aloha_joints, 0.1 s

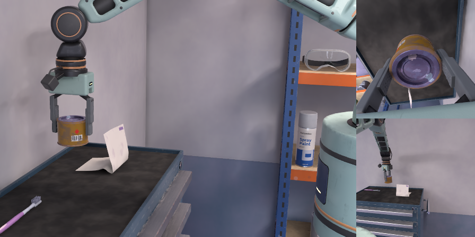R joints -7 56 12 65 -12 59 -70, 713 158 130, 1 0 -100, 100 0 1, 67. Torso joints 320. Camera 271 1157 413, 19 -95 -23, -98 -21 2
[-0.120, 0.986, 0.212, 1.137, -0.210, 1.033, -1.222, 0.84, 0.320]

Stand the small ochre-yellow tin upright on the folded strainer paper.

[-0.032, 0.830, 0.219, 1.394, -0.206, 0.939, -1.264, 0.72, 0.320]
